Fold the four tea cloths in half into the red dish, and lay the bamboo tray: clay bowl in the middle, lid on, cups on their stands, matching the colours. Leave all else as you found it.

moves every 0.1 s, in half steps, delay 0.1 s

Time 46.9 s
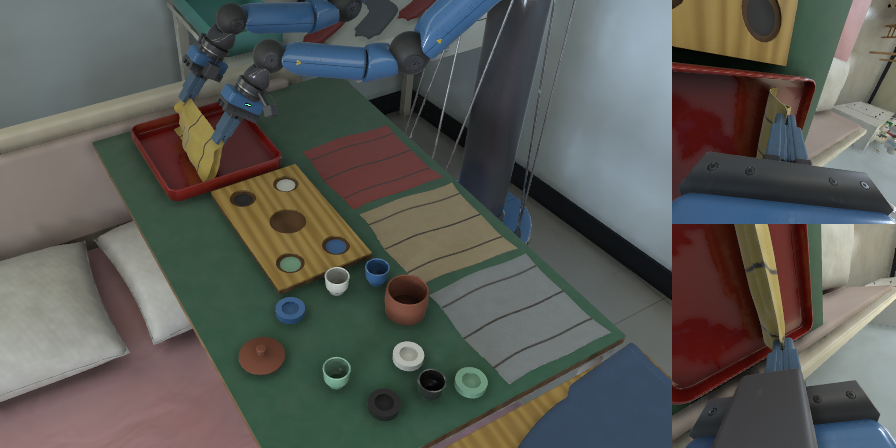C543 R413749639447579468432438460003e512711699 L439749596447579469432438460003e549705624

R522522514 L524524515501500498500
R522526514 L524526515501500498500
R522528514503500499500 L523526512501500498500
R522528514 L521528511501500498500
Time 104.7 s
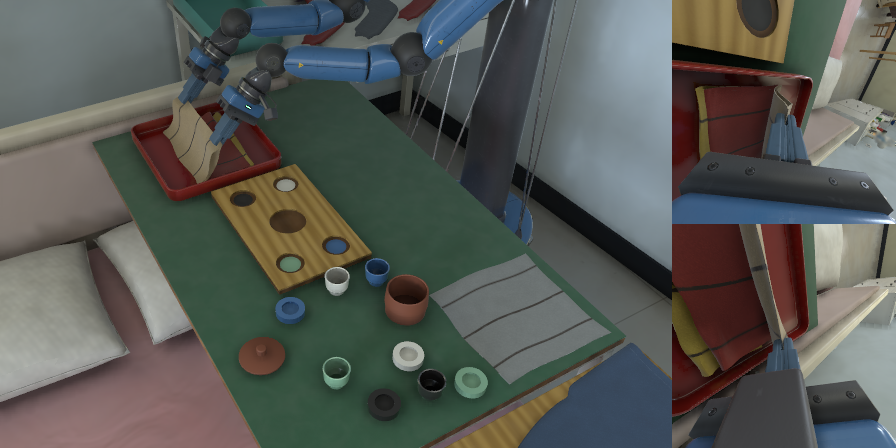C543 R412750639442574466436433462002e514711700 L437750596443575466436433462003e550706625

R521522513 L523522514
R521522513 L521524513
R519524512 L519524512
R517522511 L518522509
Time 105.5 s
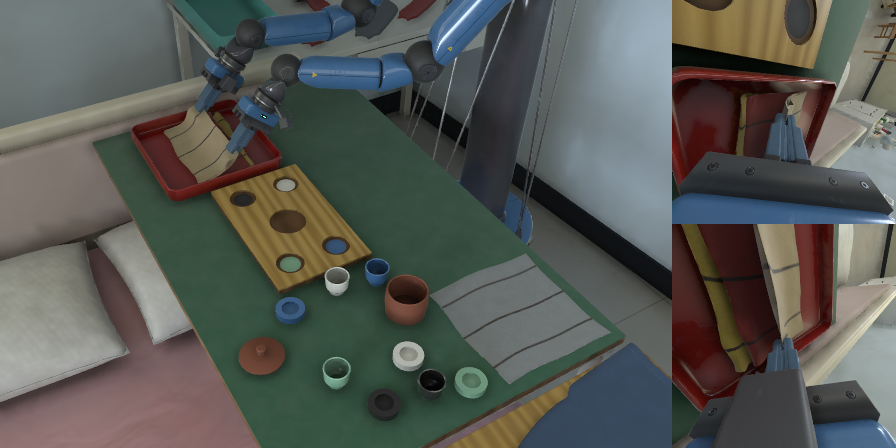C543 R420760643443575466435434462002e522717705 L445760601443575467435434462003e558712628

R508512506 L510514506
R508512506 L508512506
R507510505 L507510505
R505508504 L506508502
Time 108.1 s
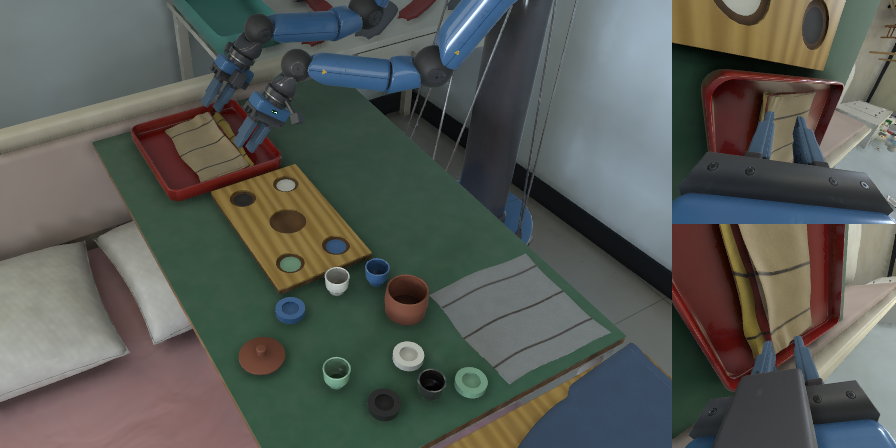C543 R427758647445577468433437461031e527720708 L452758605445577468433437461029e564716629

R521476513 L519476512
R514484508501500498500 L512484507501498498500
hold
hold
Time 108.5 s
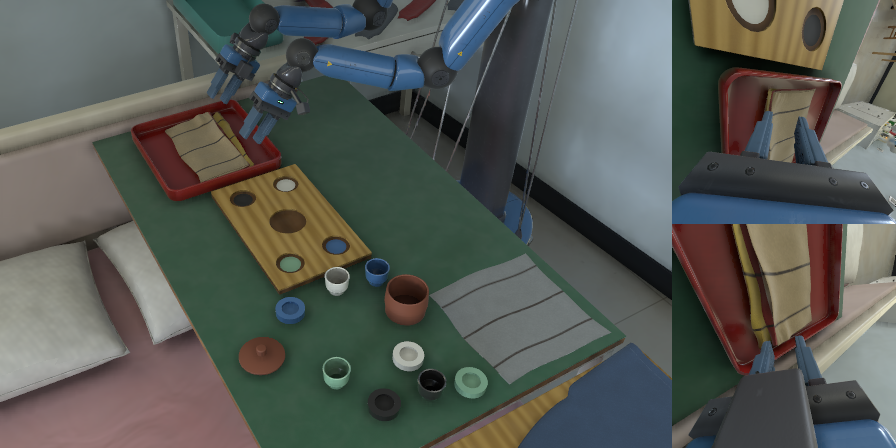C543 R431753650447579469432438460032e529721709 L456754607447579469432438460033e566717630

hold
L500500500
hold
hold
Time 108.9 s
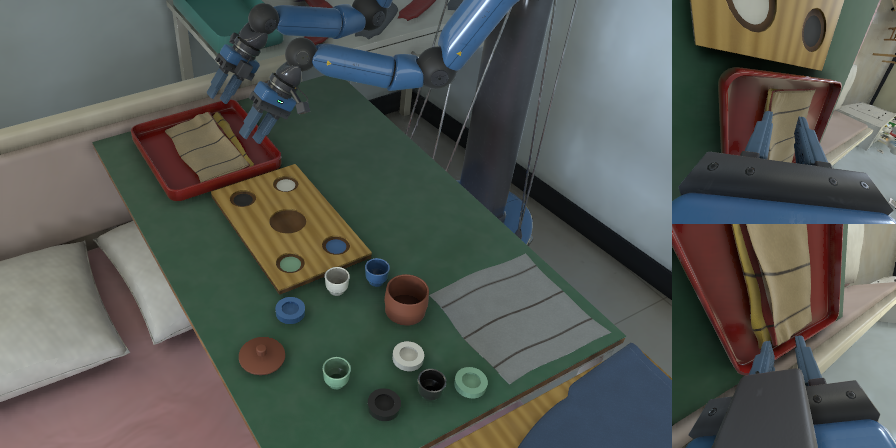C543 R431754649447579469432438460032e529721709 L456754607447579468432438460033e566717630

R513498499503500497503 L515498500502500496503
R529498497504500495504 L531498498504500495504
R541498495505500493500 L541498495505500493500
R549498496506500490507 L548498494506502492503
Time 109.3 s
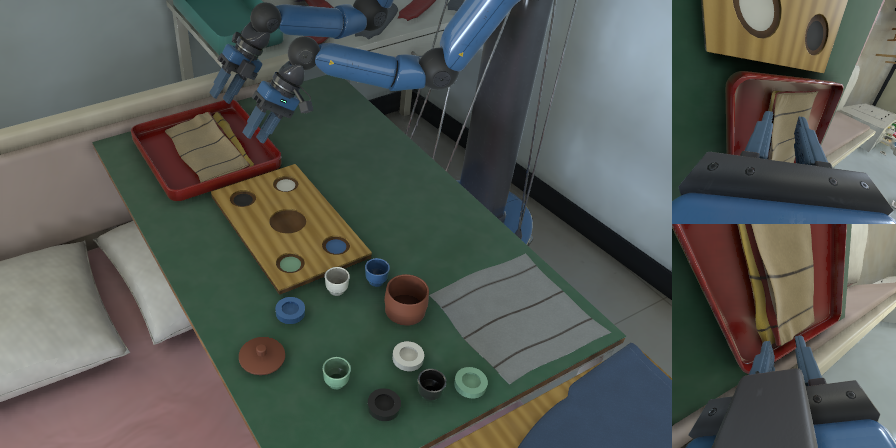C543 R434753649448580470431440459032e530722709 L459753607449580470431440459037e568718630

R554498494505500489500 L553498492506500490500
R557500493507500488503 L558500491505500487503
R560500490508500486500 L560500492508500486500
R563500489508500486503 L563500489508500486503
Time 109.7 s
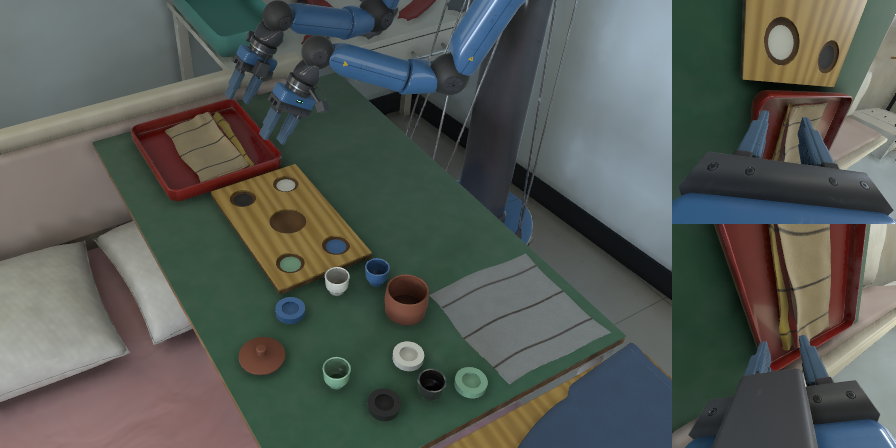C543 R446753648455585474426448457042e534723709 L471753605455585474426448457043e575721629

R565502488508500486500 L566502486508500486500
R567500484508500486500 L568502487508500486500
R570502483508500486500 L567502484508500486500
R570504483507500488500 L568504482508500486500
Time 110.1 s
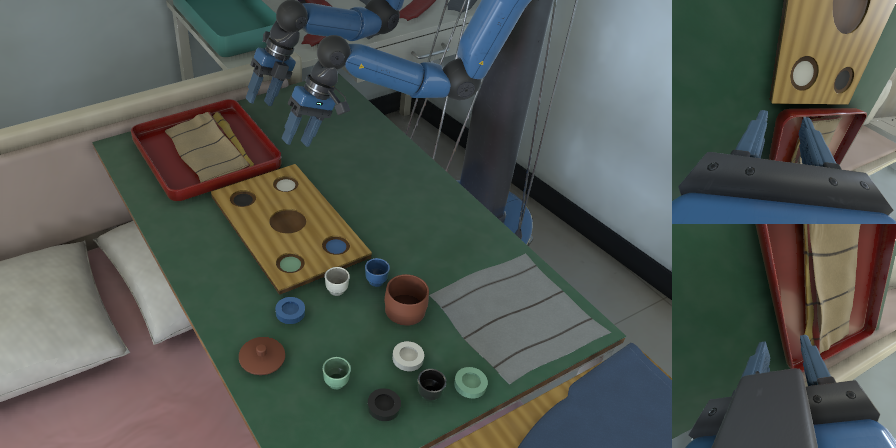C543 R460753645464591479421458454045e538724708 L485753603464591479422458454046e582724628

R570506483507500488500 L569506481507500488500
R568506482507500488504 L569506481505500487504
R569508481508500486500 L570508481506500485500
R569510481508500486505 L569510481508500486505
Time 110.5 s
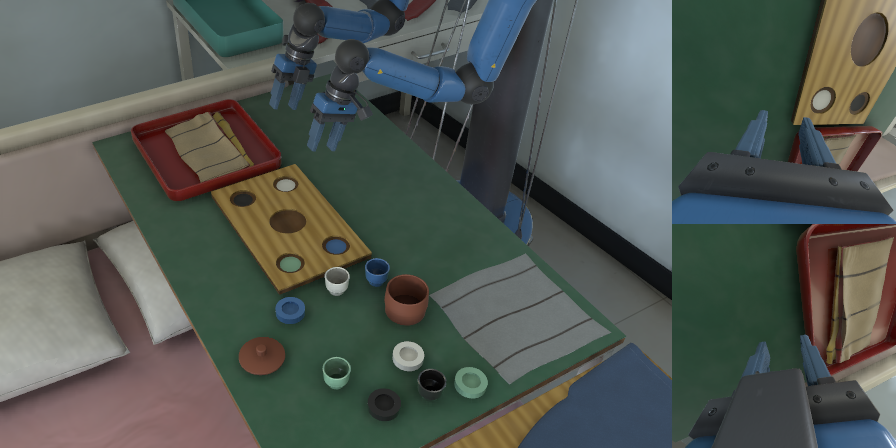C543 R475754641472595485418468452045e541724707 L500755598473595484418469452046e589726627

R567510480505500487500 L565512479507500488500
R565512479505500487500 L563512478507502488505
R562512480507500488500 L561512478507502488500
R558514481507500488500 L559514479505500487500
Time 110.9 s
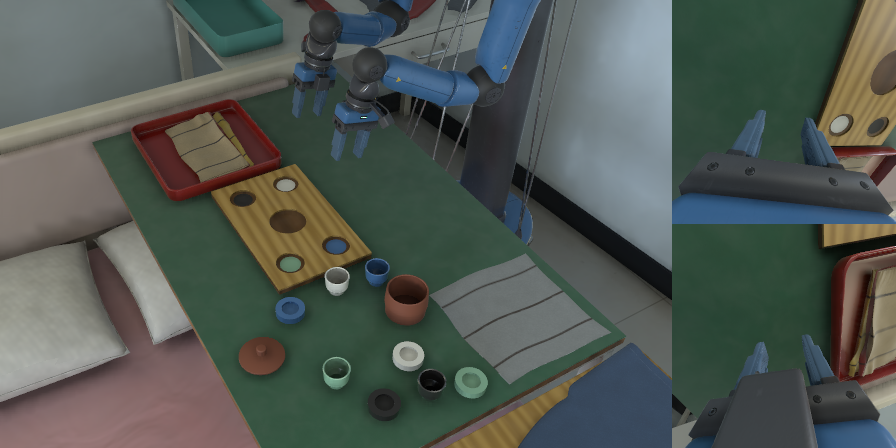C543 R490757637482598490415479451050e544724706 L515757594482598490415479451051e596727627

R554514479507500488500 L554514479505500487500
R551514480507502488503 L551514480507500488500
R547514480505502489500 L547514480506500490503
R544514481504500491500 L543512481504500491500
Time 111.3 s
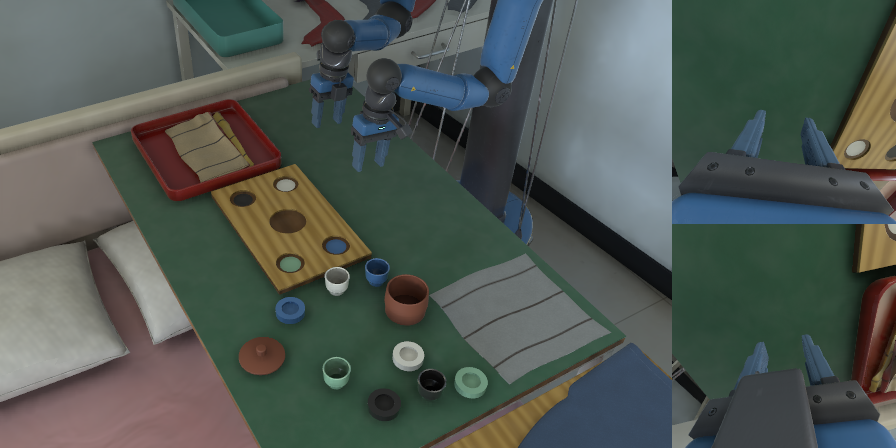C543 R503760632491599495414490451050e545724702 L528760589491599495414490451051e600728627

R539512484504500491500 L540512482504500491500
R534510486504500491500 L535512484503500493500
R529510486503500493500 L528512485503500493500
R522508489502500494500 L522508488502500494500
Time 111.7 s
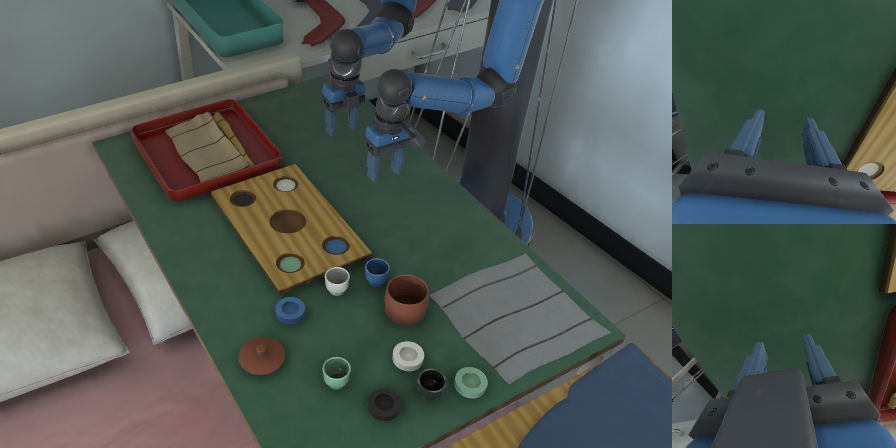C543 R512763629498600499413497451053e546723700 L536763585497600499413497451054e602728627

R513504495 L511504494
hold
hold
L500498500
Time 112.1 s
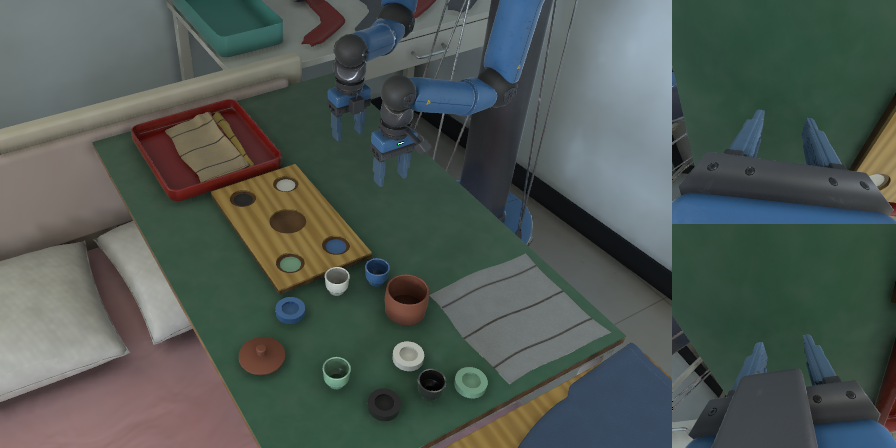C543 R515764627500600500413500451053e546723699 L539765583500600500413500451054e603728627

hold
hold
R499500497
hold
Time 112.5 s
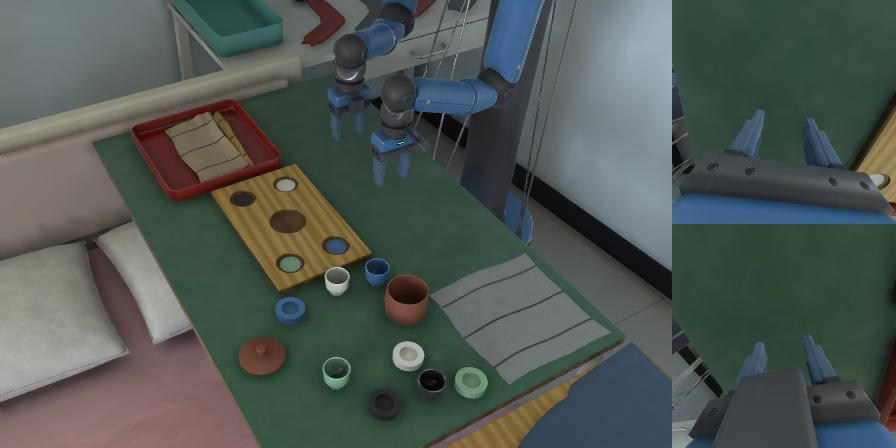C543 R515764627500600500413500451053e546723699 L539764583500600500413500451054e603728627

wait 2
B500501500
B500505500
R500500500 B499511500
B499516500
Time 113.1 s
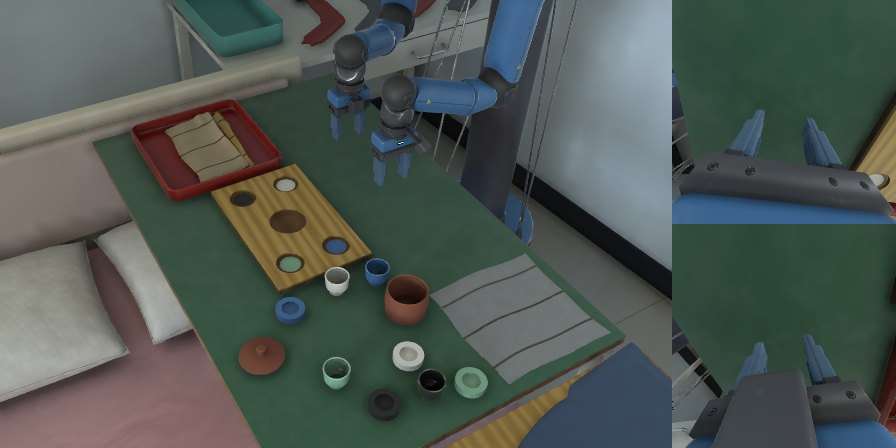C543 R515764626500600499413500451053e547723698 L540764583500600500413500451054e603728627

R503500497502500501500 B499522500
B499527500
B498532500
B498536500
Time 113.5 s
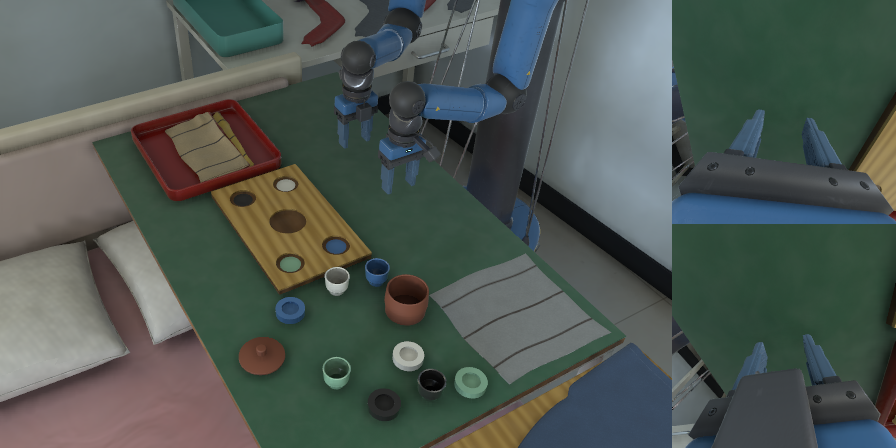C543 R520764618500600500413500451053e551723690 L544764575500600500413500451054e608728619

B498541500
B498544500
B497548500
B497551501
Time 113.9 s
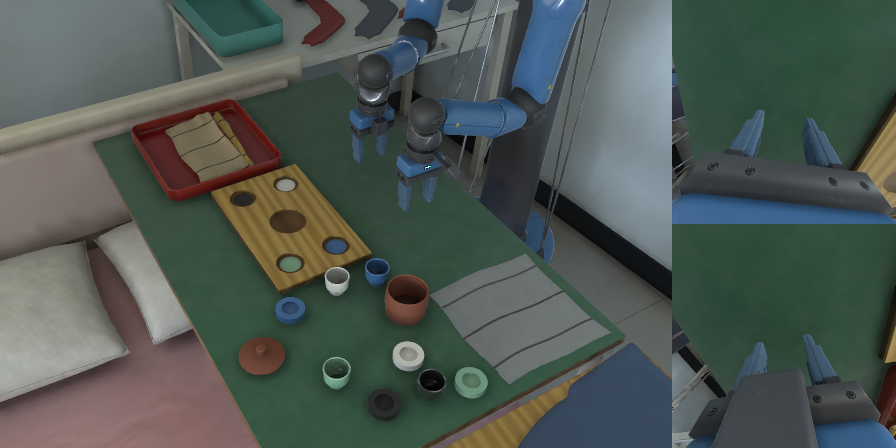C543 R529764603500600500413500451053e561723674 L554764559500600500413500451054e617728603

B497553501
B497555500
B497557500
B497558500
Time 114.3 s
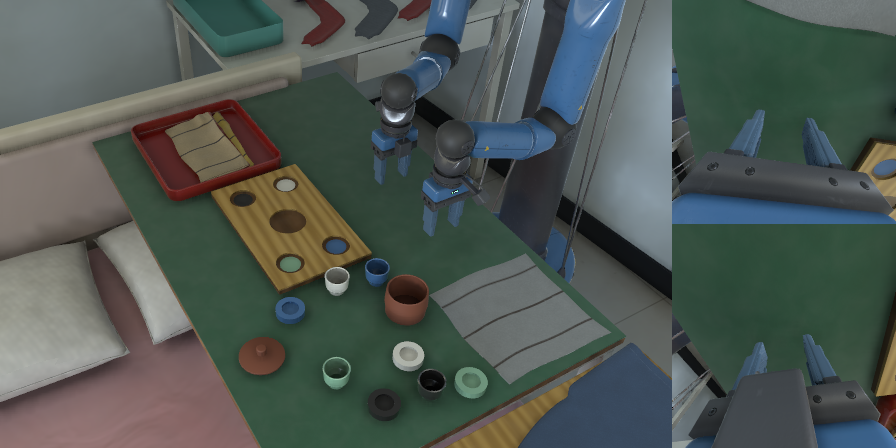C543 R541764583500600500413500451053e573723654 L566764539500600500413500450054e629728583

B497558500
B497558500
B497558500
B497556500
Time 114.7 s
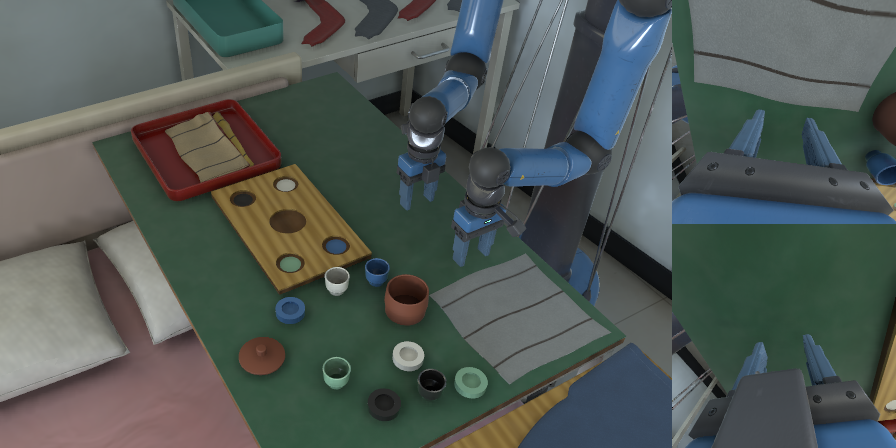C543 R555764560500600500413500451053e586722632 L579764517500600500413500450054e643728561

B497554500
B497552501
B497550501
B498546500
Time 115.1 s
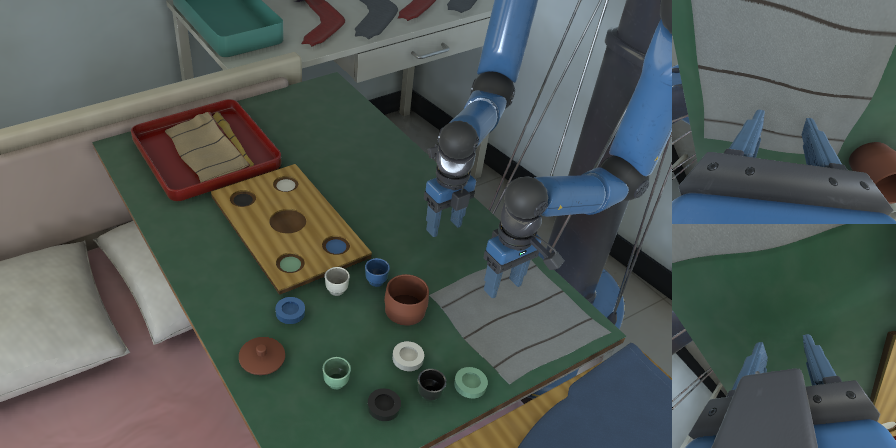C543 R568764539500600500413500451053e599722611 L592764496500600500413500450054e655728540

B498542500
B498538500
B498534500
B498529500
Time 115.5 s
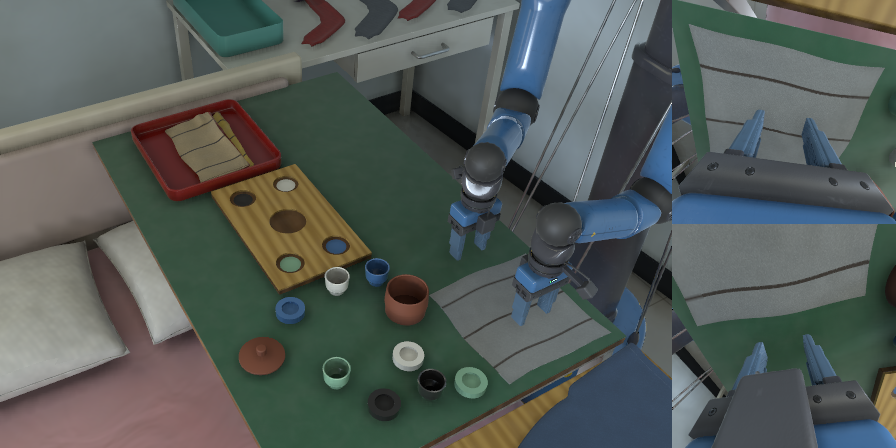C543 R578764522500600500413500450053e609722594 L602764479500600500413500450054e665728524

B498524500
B499519500
B500513500
B500508500
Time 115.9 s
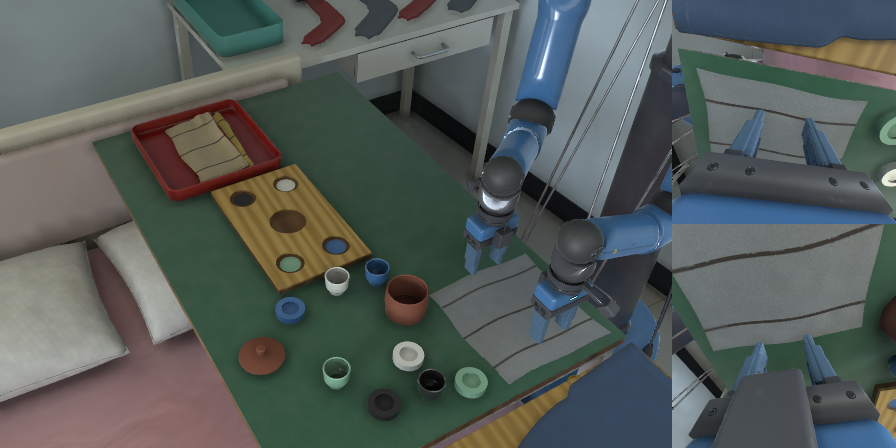C543 R584764513500600500413500450053e615722585 L608764470499600500413499450054e671728514

hold
hold
R502510501 L500508500
R503520497 L502520496
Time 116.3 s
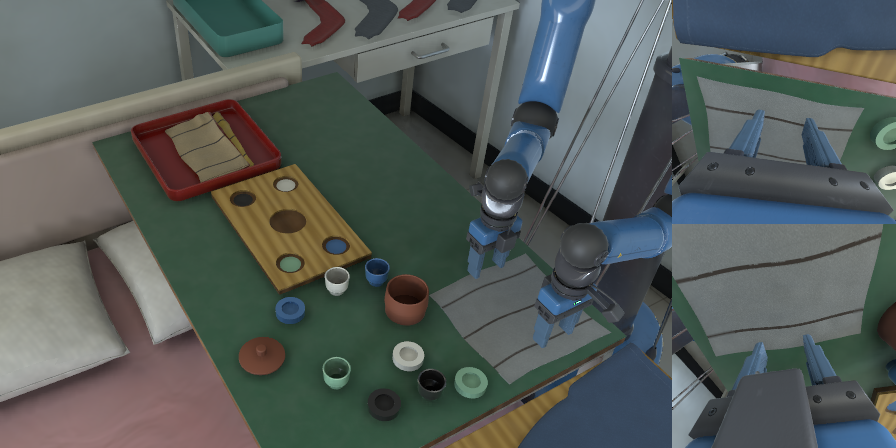C543 R584764511500600500413500450053e615722583 L609764468500600500413500450054e672728512

R502522494 L504524495
R502520496 L502520494
R501516498 L502516496
R500514500 L500514500
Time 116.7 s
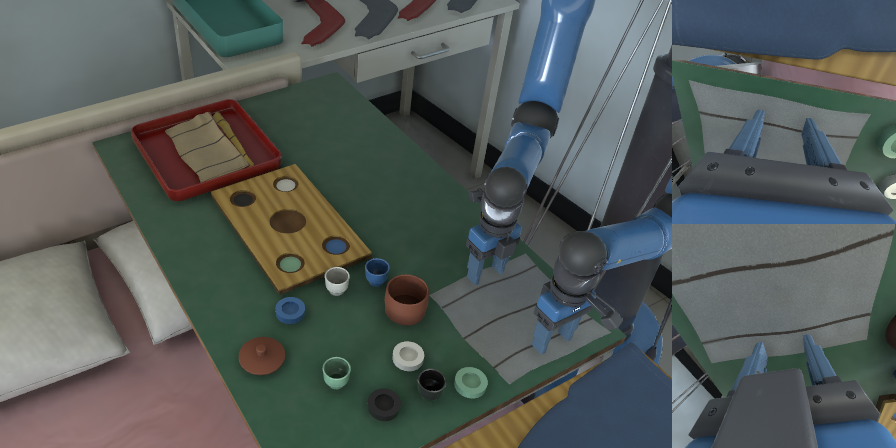C543 R585769511500600500413500450053e616723583 L609769467500600500413500450054e673728513

R500512500 L500512500
R500510500 L500510500500502500500
R502508501 L500508500
R502506501 L500506500
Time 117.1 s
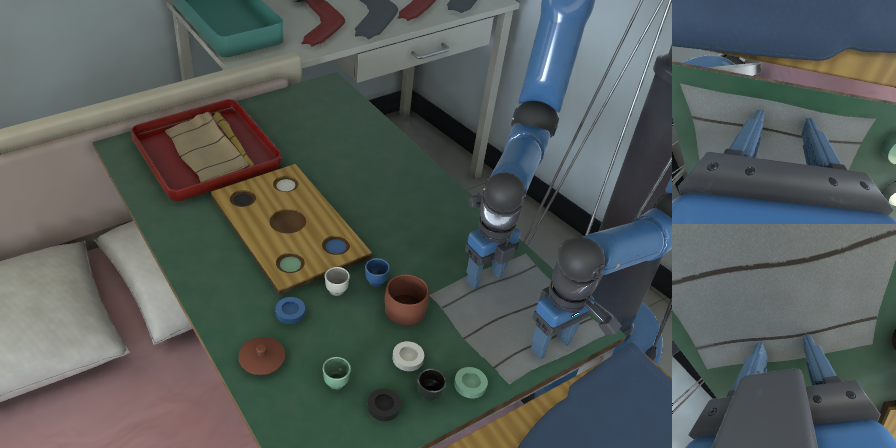C543 R585772511500600500413500450053e616723583 L609772467500600500413500451054e673728513

hold
hold
R500504500500500500494 L500504500500500500493
hold
hold
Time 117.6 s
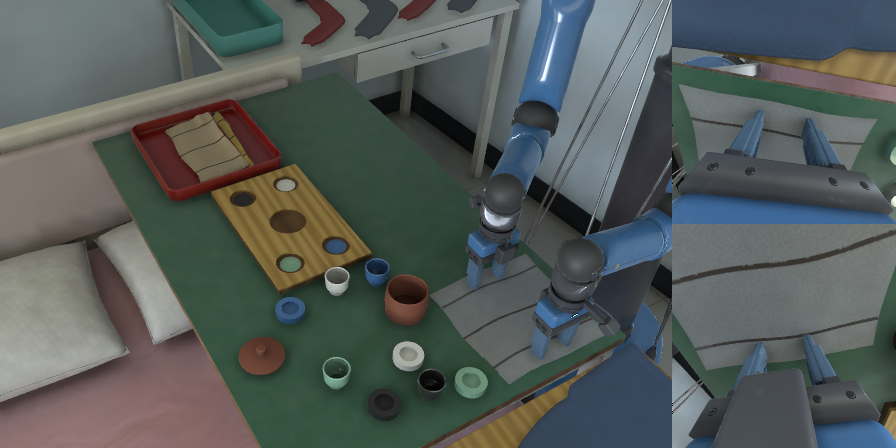C543 R585772511500600500413500450053e616723583 L609772467500600500413500451054e673728513

hold
hold
hold
R500504500500500500492 L500504500500500500493
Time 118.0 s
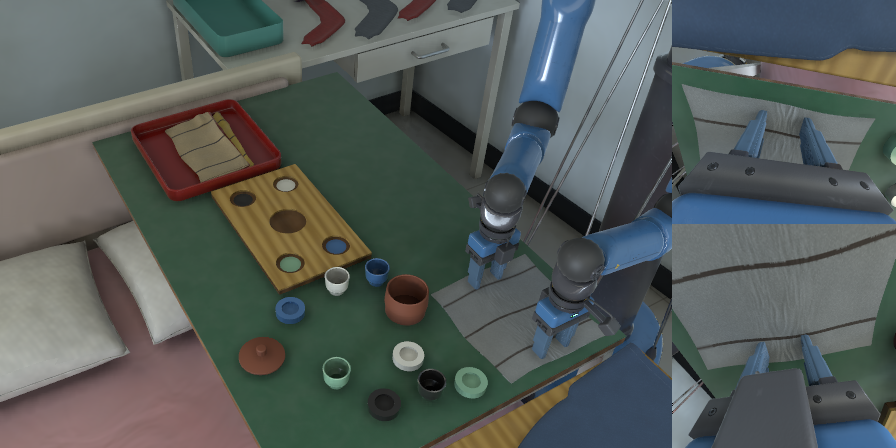C543 R585772511500600500413500450048e616723583 L609772467500600500413500451048e673728513

hold
hold
hold
R500504500500500500494 L500504500502500501492
